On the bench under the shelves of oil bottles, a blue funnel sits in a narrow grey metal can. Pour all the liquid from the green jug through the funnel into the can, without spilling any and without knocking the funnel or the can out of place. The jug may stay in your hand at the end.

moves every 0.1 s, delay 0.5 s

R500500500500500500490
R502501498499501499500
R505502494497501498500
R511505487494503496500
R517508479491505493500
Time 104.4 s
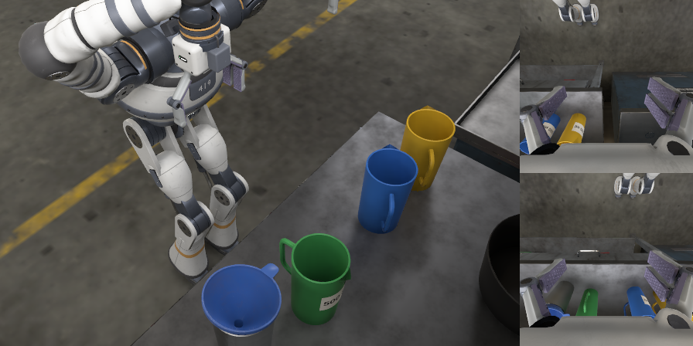C549 R475652420500600500564500577120e414624419 L545651505500600500564500577120e535624564

R522509474488506491500e502506494
R524509471487506490500e504509491
R526509470486507489500e505508492
R526509469486507489500e505510491
R527509470486507489500e507511490
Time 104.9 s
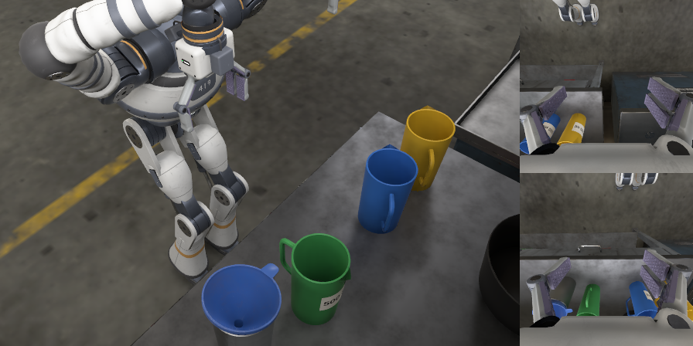C549 R479654415505600492567502574110e414624418 L545651505500600500564500577120e535624564

R527509470486507489500e508514489
R525509471486506489500e507513490
R524510471485506489500e506511492
R523508472485507489500
R522508473486507489500
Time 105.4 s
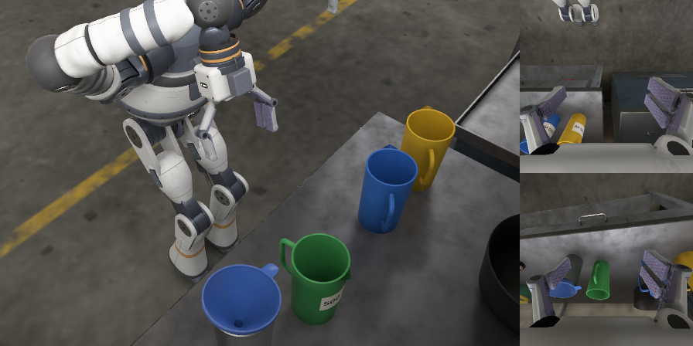C549 R493659398521592467577506563110e417629414 L545651505500600500564500577120e535624565

R521509474486507489500
R518509475486506490500
R516509477486506490500
R513509480487506490500e507508495
R510508485489505491500
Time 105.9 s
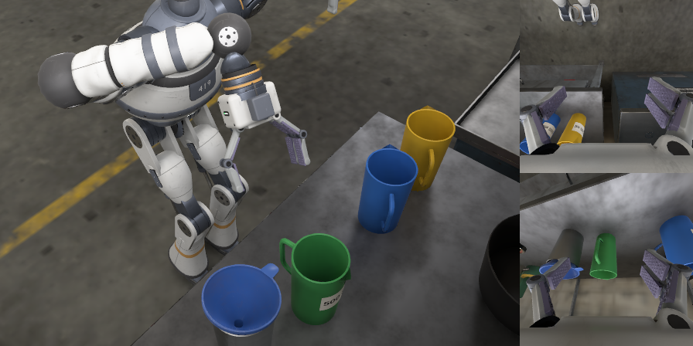C549 R504663385530578445585505553110e421633411 L545651505500600500564500577120e535624564

R506505490492503494500
R503504495495502497500
hold
hold
R500500499500499499490
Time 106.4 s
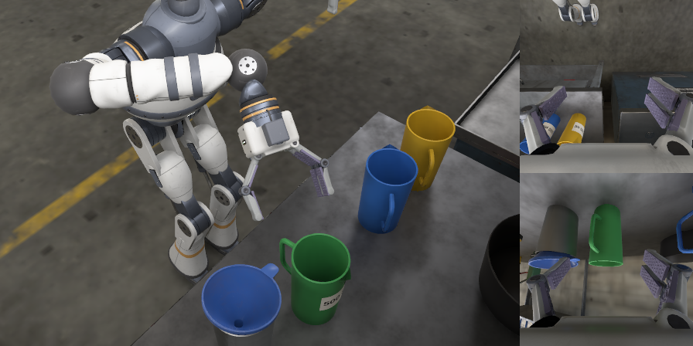C549 R512668374534557425591501542110e425636409 L545651505500600500564500577120e535623565

R503504493500500499500
R507510485500502500500
R513517473500504501500
R516522464500504500500
R516523464
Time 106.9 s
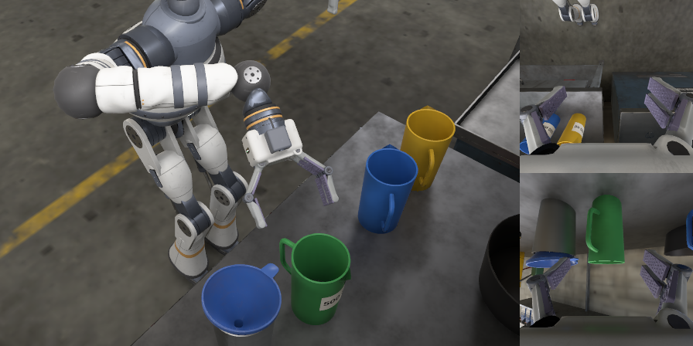C549 R513669373534554423591500541110e426636409 L545651505500600500564500577120e535623565

R513520468499501499476
R509514478e510514496
R505509487
R502508493
hold
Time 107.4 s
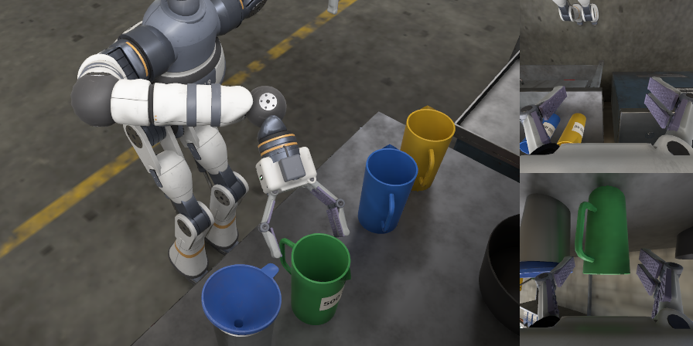C549 R519677360530555422593500536100e434641408 L545651505500600500564500577120e535623565

hold
hold
R500508497502500501500
hold
hold
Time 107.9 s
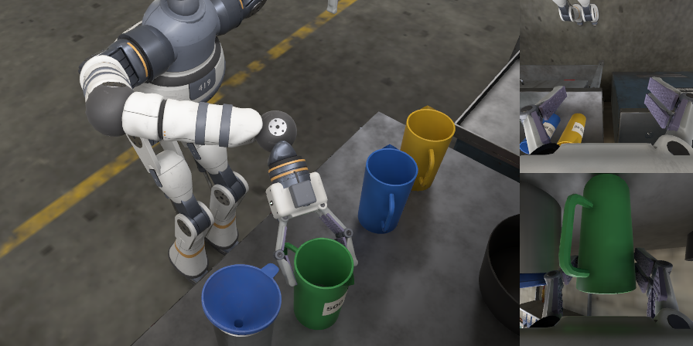C549 R521680354531553421593500536087e437645407 L545651505500600500564500577120e535624565

R500508497502500501510
hold
hold
hold
hold
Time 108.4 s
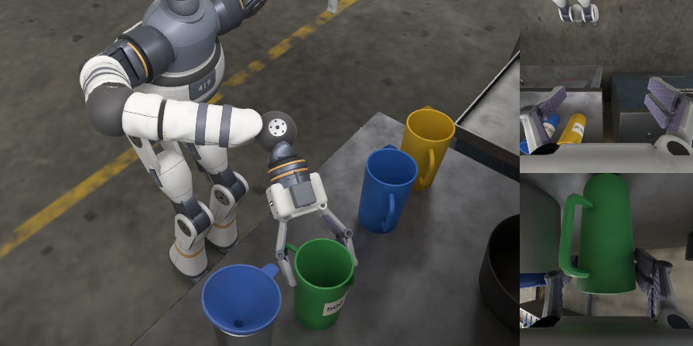C549 R521680354531553421593500536086e437645407 L545651505500600500564500577120e536624564

hold
hold
hold
R502501498
R504501494
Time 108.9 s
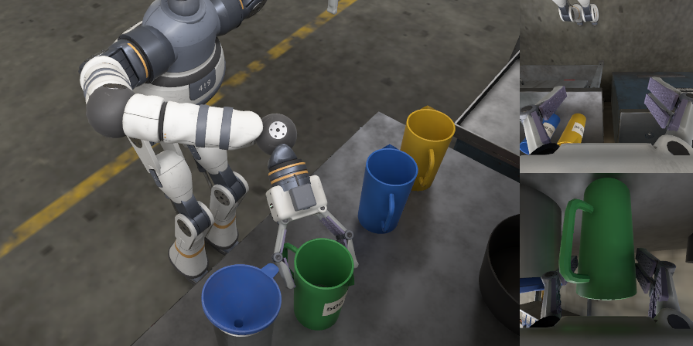C549 R522682353530554421593500536097e437646407 L545651504500600500564500577120e536624564

R503501493
R501501496
hold
hold
R500500500500500500479
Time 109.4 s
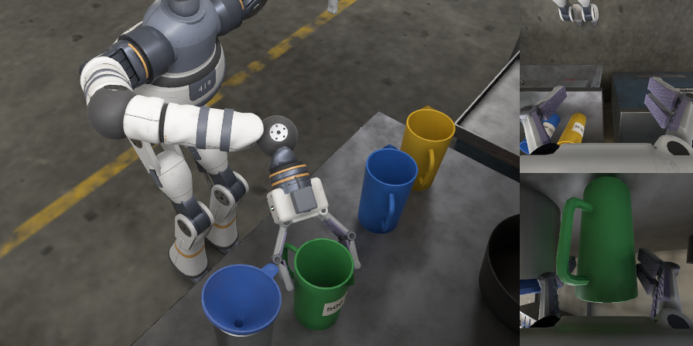C549 R522681352530554422593500536097e438646407 L545651505500600500564500577120e535624564

hold
hold
hold
hold
hold
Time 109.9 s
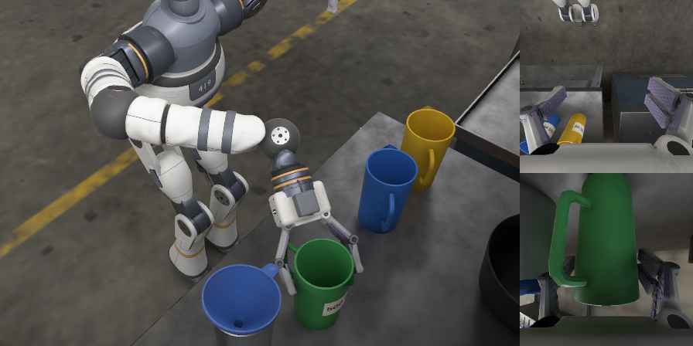C549 R522682351530554422593500536097e439646407 L545651505500600500564500577120e535624565

hold
hold
hold
hold
R501495500
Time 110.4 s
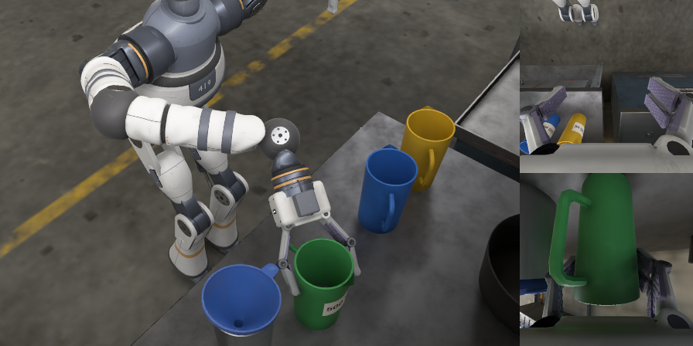C549 R522681351530554422593500536086e439646407 L545651505500600500564500577120e535624564

R502488501
R503475501
R503465501
R502458501
R502461501e505489509
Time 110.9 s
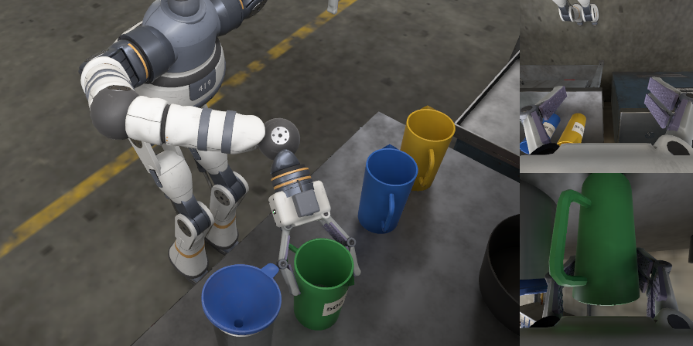C549 R523681351530555422593500536086e439646407 L545651505500600500564500577120e535624564

R502469501e504494506
R501481500
R500490500
hold
hold
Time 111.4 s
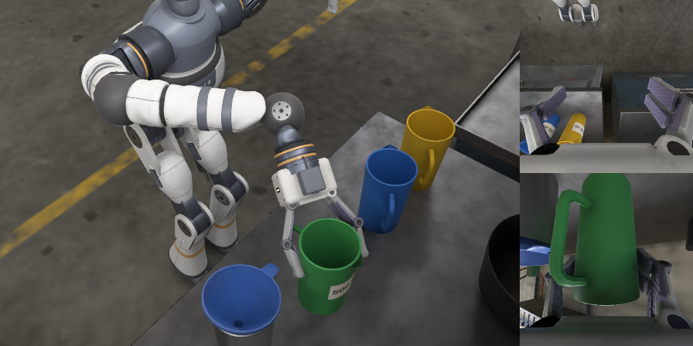C549 R524664352530555422593500536086e441640412 L545651505500600500564500577120e535624564

hold
R498497500502500498500
R495494500505501497500
R491492499510503495500
R489492499513505493500
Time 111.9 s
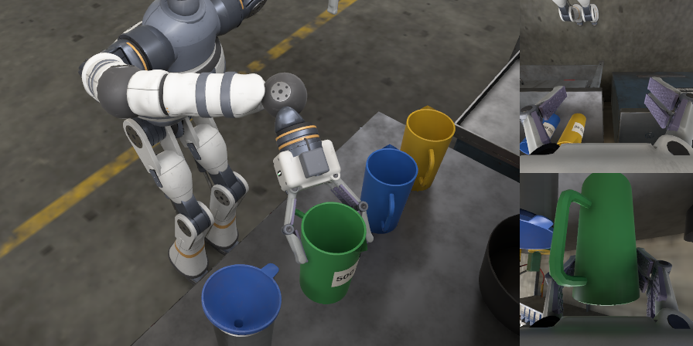C549 R524659352530554422593500536086e442639413 L545651505500600500564500577120e535623565

R488492498515507491500
R488494498515508491500
R490496499514508491500
R491497499514509490500
R491498499514509489500
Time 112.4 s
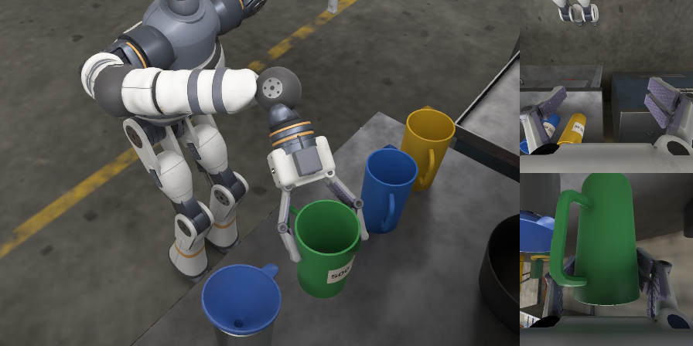C549 R520656351532563429594487531086e440638412 L545651505500600500564500577120e535623565

R491499499514509489500
R492499499514508489500
R492500499513508488500
R493501499513508488500
R493501500513508487500
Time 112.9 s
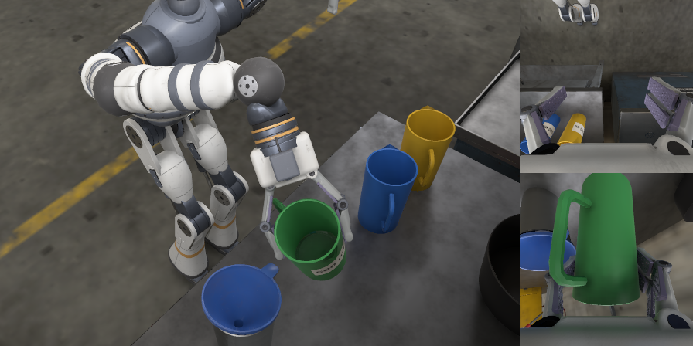C549 R515654351534574443593465510086e440638413 L545651505500600500564500577120e535623565

R493502500513508487500e487508491
R494502500512507487500
R494504499511505487500
R496503500510503487500
R496505500509502489500
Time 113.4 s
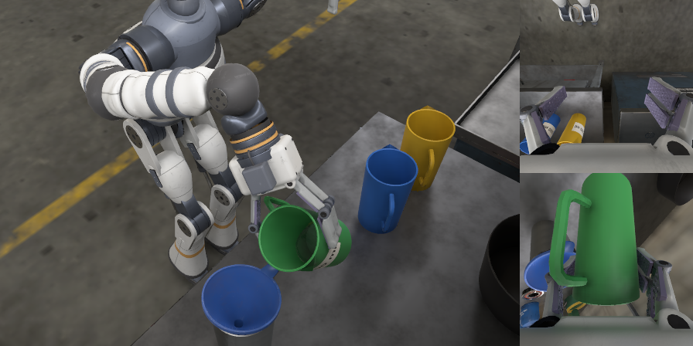C549 R512655350542578454585448489086e437639411 L545651505500600500564500577120e535623565

R498505500508501492500
R499504500505500494500
R500503500503500496500
hold
hold
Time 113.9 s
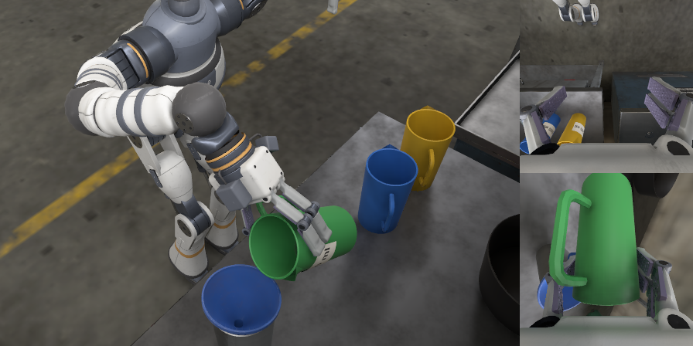C549 R509657350557575466569434470086e428644405 L545651505500600500564500577120e535624564

hold
R499501500501500498500
R499502500503500496500
R498502499505499495500
R499501499505499494500
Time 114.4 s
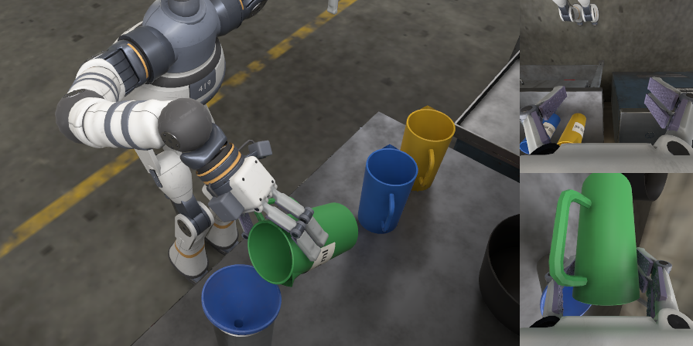C549 R509658350560573469566432467086e426645404 L545651505500600500564500577120e535624564

R499501499505500494500
R498501499504500495500
R499500500503500496500
R499500500502500497500
R499500500502500498500
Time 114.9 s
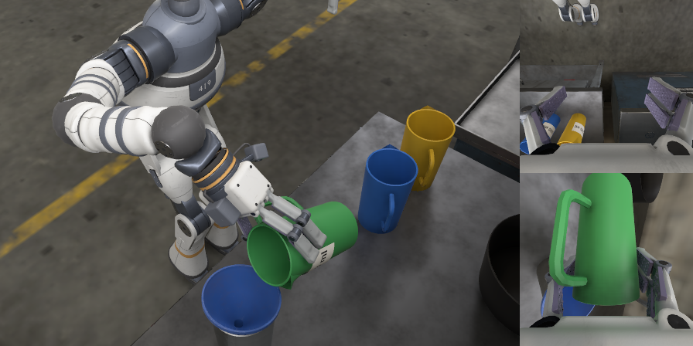C549 R509659350566570474561430463086e423647403 L545651505500600500564500577120e535624564

R499500500502500498500
R500500500502500498500
R500500500501500498500
R499499499501500498500
R499499499501500498500
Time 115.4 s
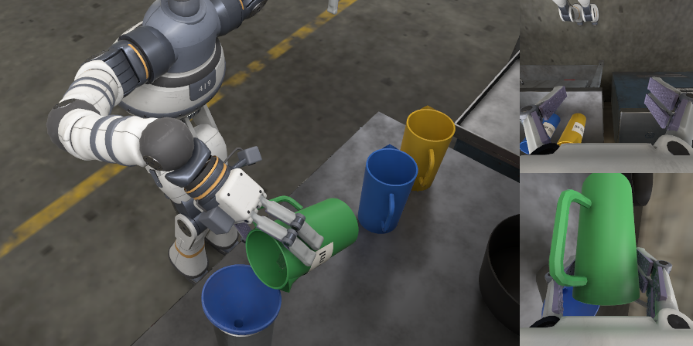C549 R508659350570568477557428460086e421649402 L545651505500600500564500577120e535624564

R499499500502500498500
R500499500502500498500
hold
R499500499501500498500
R499500500501500498500
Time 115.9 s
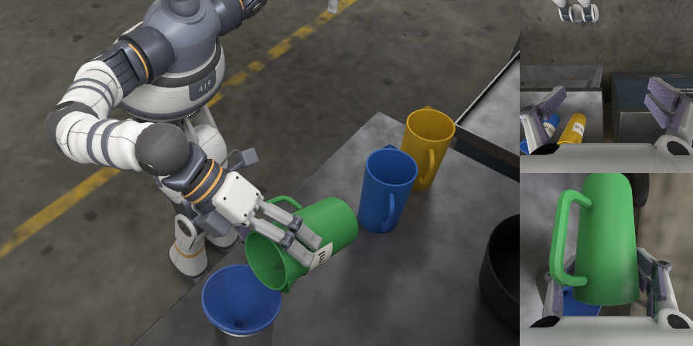C549 R508659349572566478555427458086e420650402 L545651505500600500564500577120e535624564

R499500500502500498500
R500499500502500498500
R500499500502500498500
R499500499501500498500
R499500499501500498500
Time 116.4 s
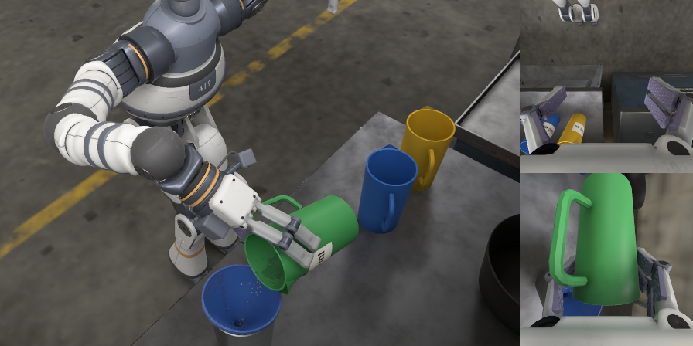C549 R508659349574565480552427457086e419651401 L545651505500600500564500577120e535624564

R499500500501500498500
R499499500502500498500
hold
R499500499502500498500
hold
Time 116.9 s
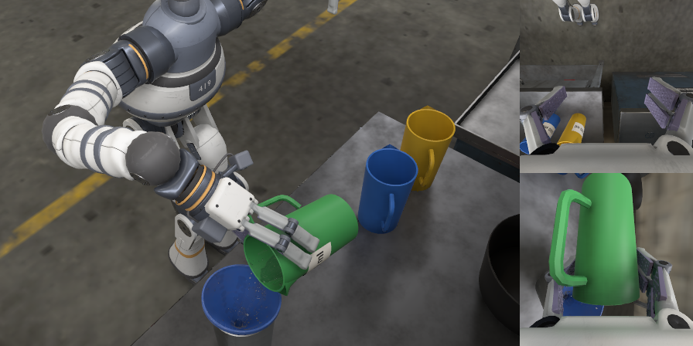C549 R507659349576563482550426455086e419651401 L545651505500600500564500577120e535624564

R499499500501500498500
R499498500501500498500
R499499500502500498500
R500499499502500498500
hold
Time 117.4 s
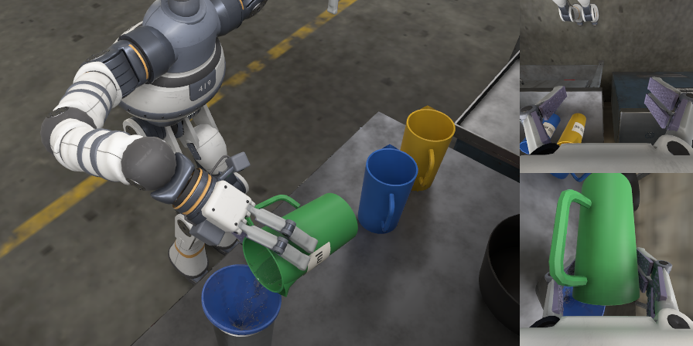C549 R507659348577561483548426453086e418652401 L545651505500600500564500577120e535624564

R499499500501500498500
R499499500
R499499499502500498500
R500499499502500498500
R499499500502500498500
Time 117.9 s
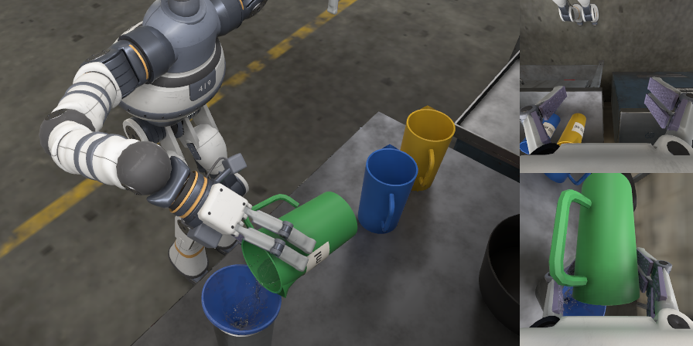C549 R507659348579559484546426451085e418653400 L545651505500600500564500577120e535624564

R499499500501500498500
R499499499501500498500
R499499499501500498500
R499499499502500498500
R499499500
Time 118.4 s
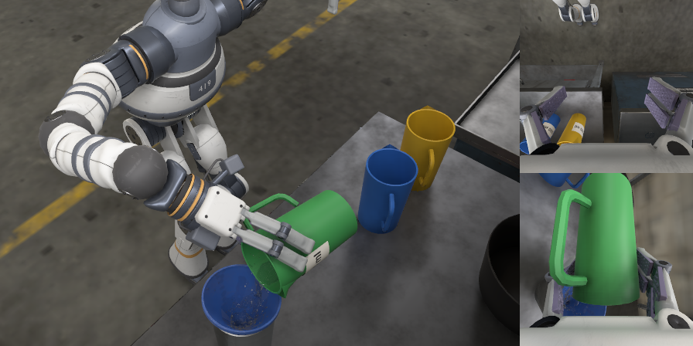C549 R506658348581557486543426449085e417654400 L545651505500600500564500577120e535624564

R499499500501500499500
R499498500501500498500
R499498499502500497500
R499499499502500497500
R499499499502500498500
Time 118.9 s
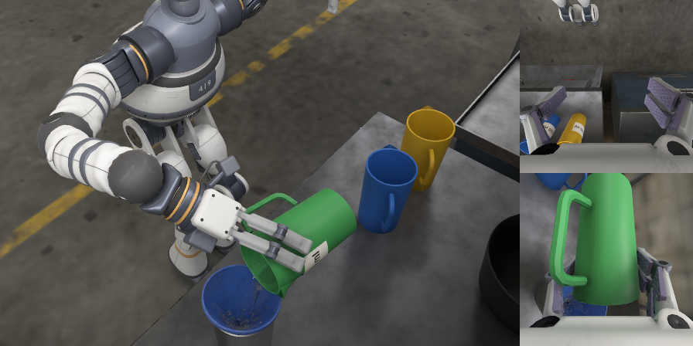C549 R506658348583555487541426447085e416654400 L545651505500600500564500577120e535624564

R499499499502500498500
R499499499503500497500
R499499499503500496500
R498498499504500495500
R497497498504500495500
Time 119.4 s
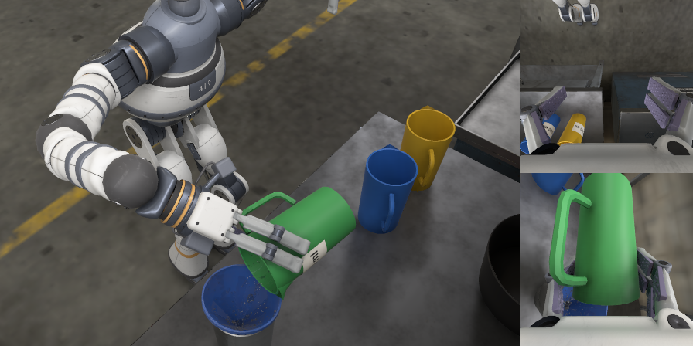C549 R506657347585552489538426445085e416655400 L545651505500600500564500577120e535624564

R497497497505500493500
R496498497506500492500
R496498497507500491500
R496497497507500491500
R496498497506500493500e498509498
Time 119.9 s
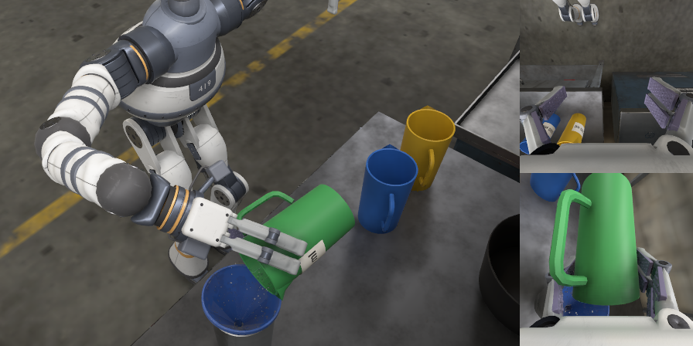C549 R505656347589546492533427440085e415657399 L545651505500600500564500577120e535624564

R497498498505500495500e500508498
R499499499503500497500
hold
hold
hold
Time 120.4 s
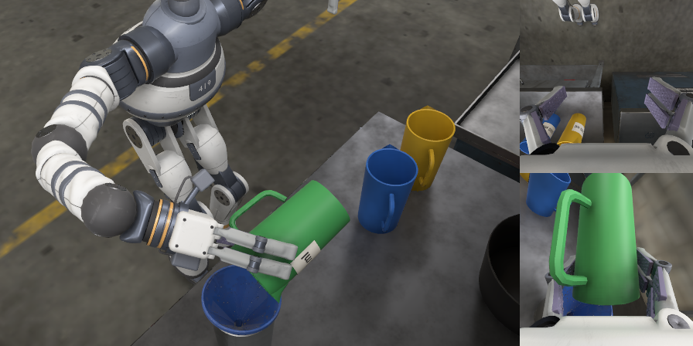C549 R503655345594534497523430432085e412661398 L545651505500600500564500577120e535624564

hold
hold
hold
hold
hold
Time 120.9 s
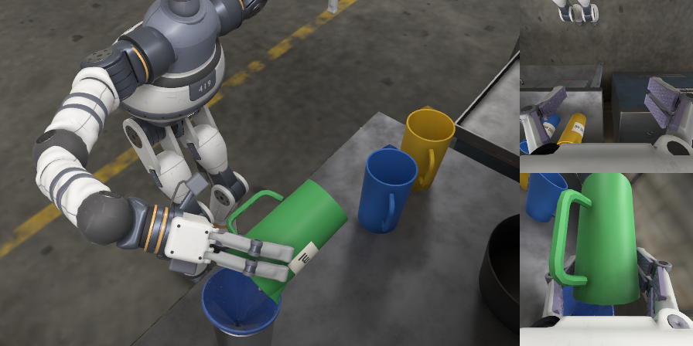C549 R503655345595532497521431431085e413662398 L545651505500600500564500577120e535624564

R501500501498500502500
R502500502496500504500
R504500504493500508500
R506501505491500512500
R507501506489500514500
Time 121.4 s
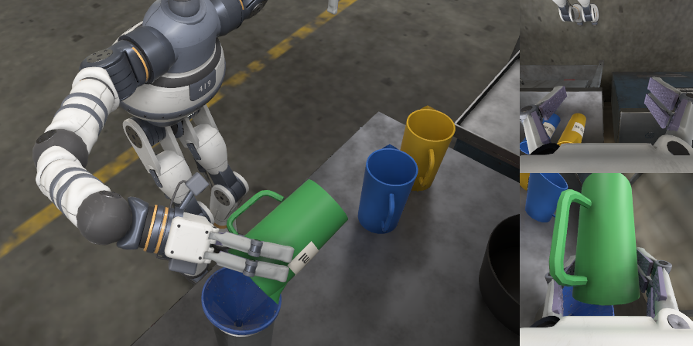C549 R503655345595532497521431431085e413662398 L545651505500600500564500577120e535624564

R506501505489500515500
R506501505488500515500
R506500505488500515500
R506501504488500515500
R505501504488500515500
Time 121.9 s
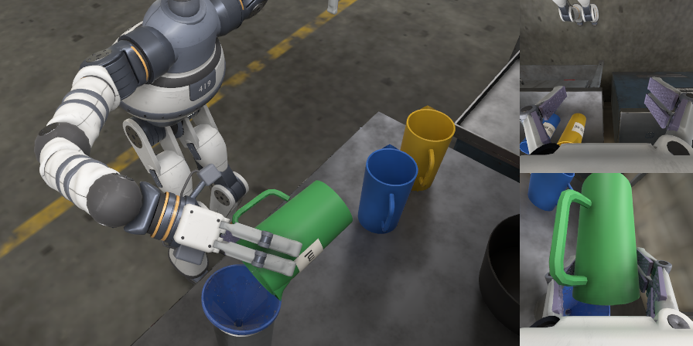C549 R505655347588546492533427440085e415657399 L545651505500600500564500577120e535624564

R505501505488500515500
R506501506488500515500
R507501506488500515500
R508501506488500515500e518491507
R510500507488500514500
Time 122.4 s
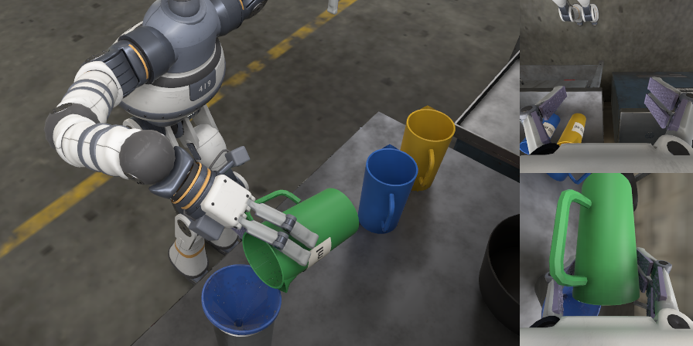C549 R508656349572566479554427458085e422649402 L545651505500600500564500577120e535624564

R511501508488500514500
R511501509488500515500
R511499510488500515500
R511499510488500515500
R511499509488500515500
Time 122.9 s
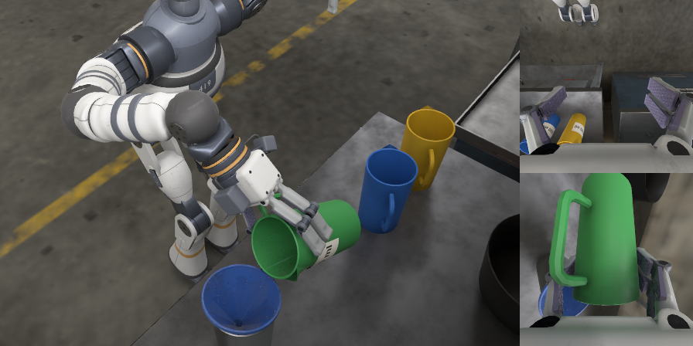C549 R511657352555576465571435472085e430643406 L545651505500600500564500577120e535623564

R511498509488500515500
R511498509488500515500
R510497508488500515500
R509497507488500515500
R507497506488500515500
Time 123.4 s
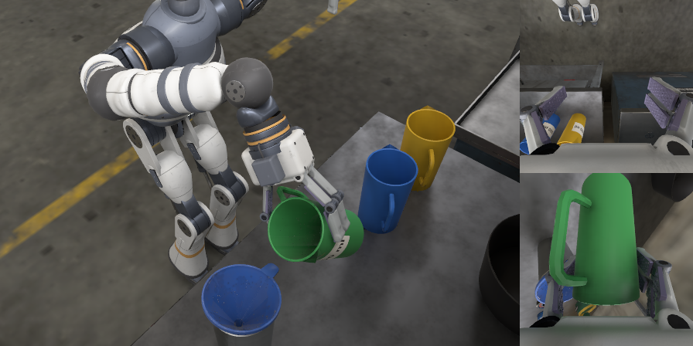C549 R517657357532578446587454485085e441638413 L545651505500600500564500577120e535624564

R506496504488500514500
R504495503488500514500
R502494502488500515500
R501493501489500514500
R499494500490500511500
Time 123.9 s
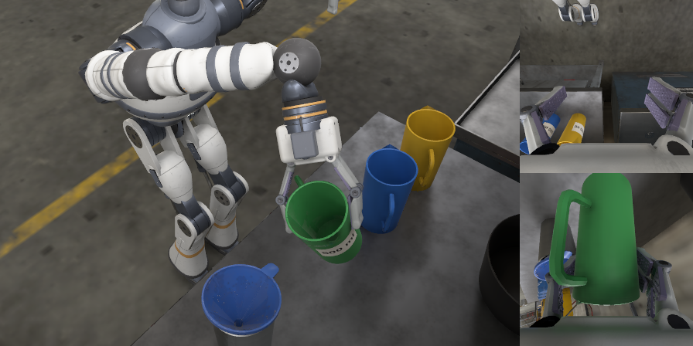C549 R522655361512570430597476493085e454636422 L545651505500600500564500577120e535624564

R499496499493500508500
R499497499496500505500
hold
R499499500499500501500
R499500500
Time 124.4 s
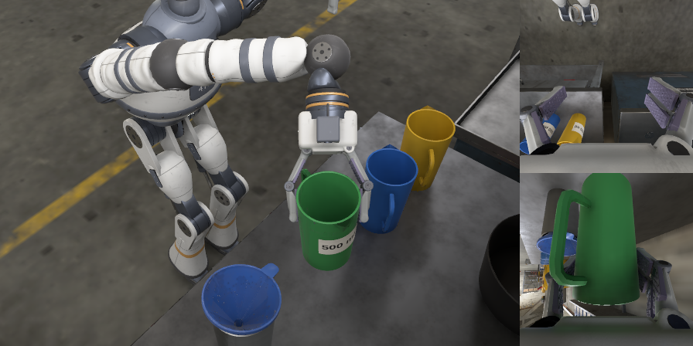C549 R522652361498557418600497495085e462637429 L545651505500600500564500577120e535624564

hold
hold
hold
hold
hold
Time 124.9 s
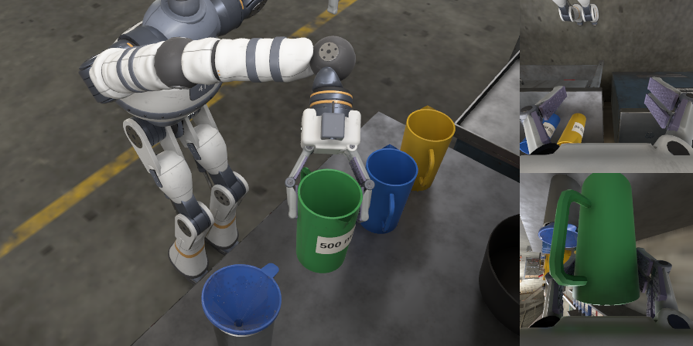C549 R522652361496554416600501495085e463638430 L545651505500600500564500577120e535624564

hold
hold
hold
hold
hold
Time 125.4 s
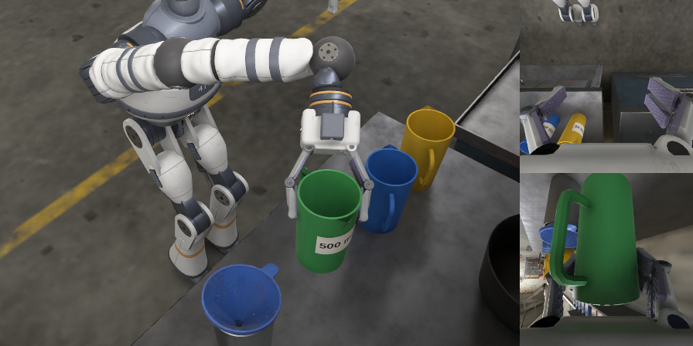C549 R522652361496554416600501495085e463638430 L545651505500600500564500577120e535624564

hold
hold
hold
hold
hold
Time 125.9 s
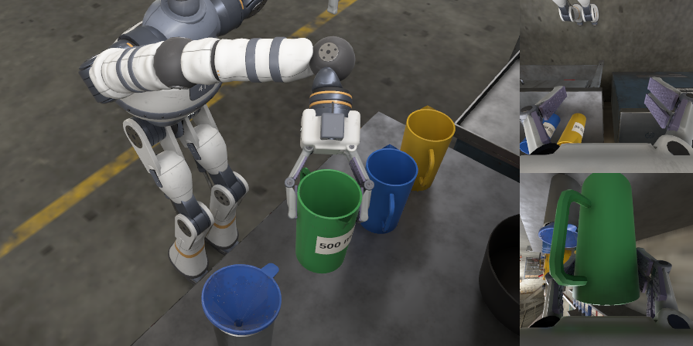C549 R522652361496554416600501495085e463638430 L545651505500600500564500577120e535624564

hold
hold
hold
hold
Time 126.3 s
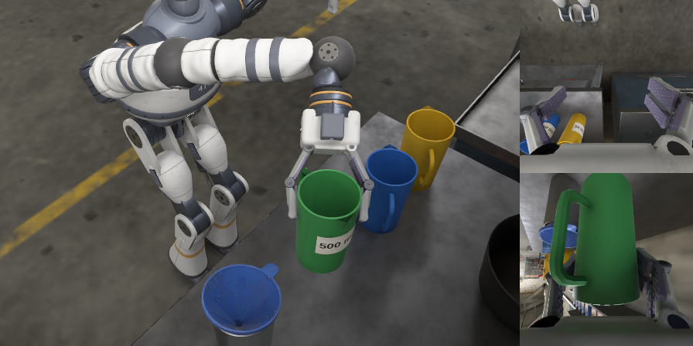C549 R522652361496554416600501495085e463638430 L545651505500600500564500577120e535624564

hold
hold
hold
hold
hold
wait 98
done
